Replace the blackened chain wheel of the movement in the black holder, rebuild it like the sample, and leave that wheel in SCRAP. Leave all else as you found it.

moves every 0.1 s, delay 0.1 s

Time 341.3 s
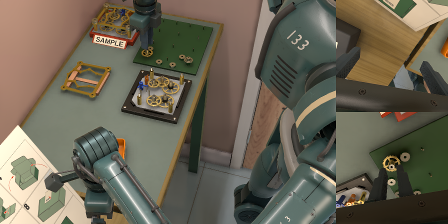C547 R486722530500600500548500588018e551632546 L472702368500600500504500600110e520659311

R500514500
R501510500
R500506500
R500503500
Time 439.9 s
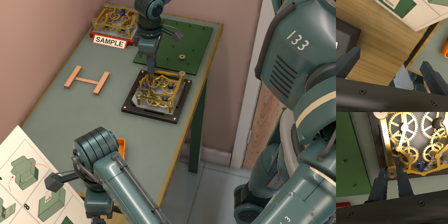C547 R490721501500600500481500402017e548639544 L472702368500600500504500600110e520659311

R500500500501535499500e499498500
R500500500501550500500
R500500501502555500500
R500500501502557499500
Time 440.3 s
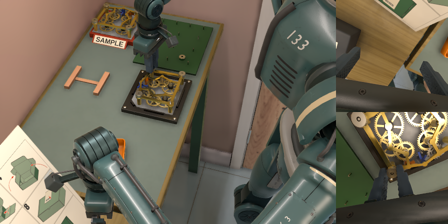C547 R490721501500600499441499419017e548639544 L472702368500600500504500600110e520659311

R500500501502557499500
R500500501502557499500
R500500501502557498500e499499500
R500500501502557498500
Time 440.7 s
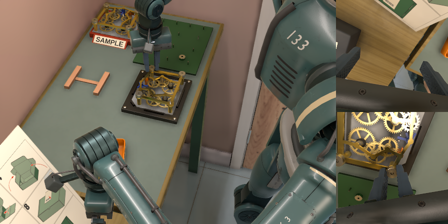C547 R490721501499600499400499501017e548640544 L472702368500600500504500600110e520659311

R501500501502557499500
R501500501502557499500
R501500501501556499500
R501500501501556499500
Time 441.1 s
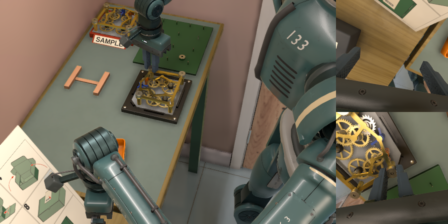C547 R490721501499600499434500575017e549641544 L472702368500600500504500600110e520659311

R501500501501557499500e500500500
R501500501502557499500
R501500500502557499500
R501500500502557499500
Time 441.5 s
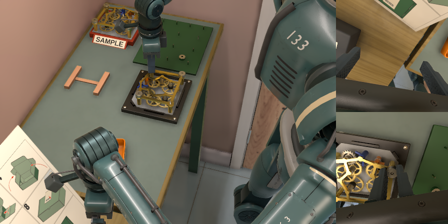C547 R490721501499600500512500599017e549642544 L472703368500600500504500600110e520659311

R501500500501556499500
R501500500501556499500
R501500500502557499500e498500499
R501499500502557499500
